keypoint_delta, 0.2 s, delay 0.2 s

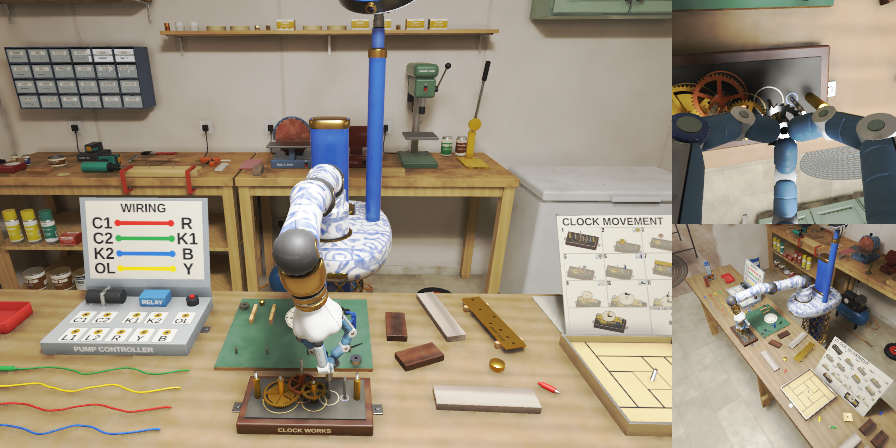R -13 533 638, 20 97 16, 83 -8 -56, 7, tips 0 -12 132, 11 6 133, -8 6 132. Base. Camera 651, 0 38 93, 100 0 0

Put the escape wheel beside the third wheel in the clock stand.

R510505508483504477471507486t500502499i494497495m502499498 B500500500
